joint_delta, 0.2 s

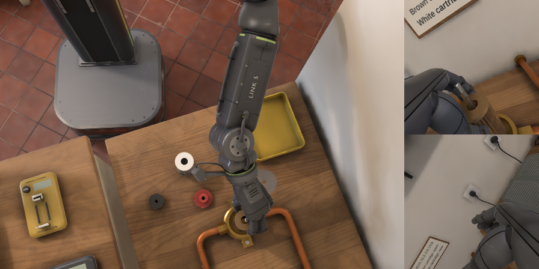R joints 86 39 -63 131 -143 70 -12, 495 12 444, 39 92 -3, 86 -38 -35, 81, tips 13 -10 103, 18 89 104, 3 90 105, -11 90 102, -24 88 86. L joints 94 66 -118 85 35 -34 96, 628 458 108, 33 -6 -94, -81 -53 -25, 37, tips 13 -14 104, 20 -65 105, 5 -63 105, -8 -34 52, -17 -33 48. Torso joints 712. Base. Camera 656 367 960, -25 1 -97, 4 100 0

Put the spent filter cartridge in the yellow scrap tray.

R500500500501500501500500 L547518504524556472437485t501488498i499506499m500506498r500500498l500500498 B500500500
